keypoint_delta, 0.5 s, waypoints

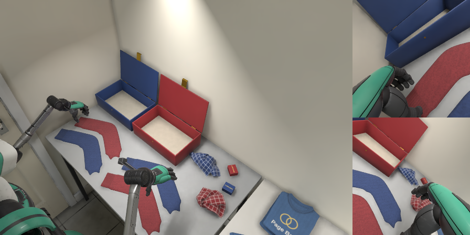R -83 994 570, 0 100 0, 68 0 74, 96, tips 15 -12 123, 21 106 124, 4 106 125, -13 107 122, -28 104 102. L -560 1146 1094, 0 100 0, -55 0 -83, 50, tips 15 -14 124, 21 -79 126, 4 -79 125, -12 -80 122, -27 -82 109. Base. Camera 1205, -1 73 69, 100 1 0

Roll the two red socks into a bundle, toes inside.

R500500500 L498517504497499496501499505t500500500i500500500m500501500r500500500l500500500 B500500500
